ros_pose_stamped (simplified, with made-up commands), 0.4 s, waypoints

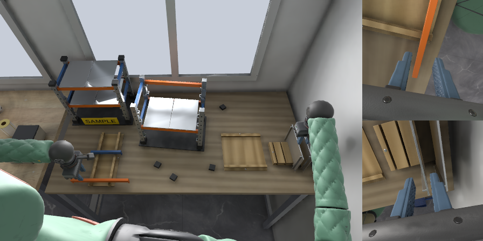R 650 -732 191, 1 -9 -100, 10 -99 9, 24. L 434 241 109, 0 1 -100, -99 -10 0, 32. Base. Camera 51 -285 1107, 58 9 -81, 11 -99 -3
right_pose: {position: {x: 0.6504, y: -0.7317, z: 0.1905}, orientation: {x: 0.998, y: 0.052, z: 0.003, w: 0.044}}
right_gripper: {position: 0.0238}
left_pose: {position: {x: 0.4344, y: 0.2411, z: 0.1093}, orientation: {x: -0.743, y: 0.669, z: 0.001, w: 0.002}}
left_gripper: {position: 0.0324}
base: {forward: 0.0000, left: 0.0000, turn_left: 0.000}

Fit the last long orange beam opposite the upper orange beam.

right_pose: {position: {x: 0.6507, y: -0.7320, z: 0.1902}, orientation: {x: 0.998, y: 0.052, z: 0.002, w: 0.043}}
left_pose: {position: {x: 0.4409, y: 0.1876, z: 0.0695}, orientation: {x: -0.740, y: 0.672, z: -0.002, w: 0.001}}
